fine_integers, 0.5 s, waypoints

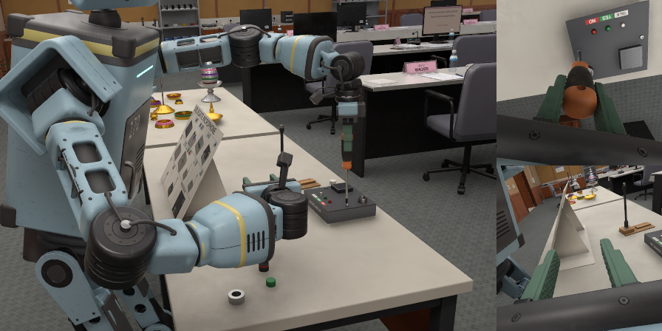R 382 -130 221, -24 97 -5, 97 24 0, 50. L 620 128 219, 2 -1 -100, 15 99 -1, 32. Base. Camera 387 -1139 608, -3 94 -33, 100 2 -4
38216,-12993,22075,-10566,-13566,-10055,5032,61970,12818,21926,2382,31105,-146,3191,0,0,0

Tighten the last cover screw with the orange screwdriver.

38223,-13028,22055,-10569,-13560,-10062,5032,62188,12687,21882,-15317,27225,-86,67,-5,16,2
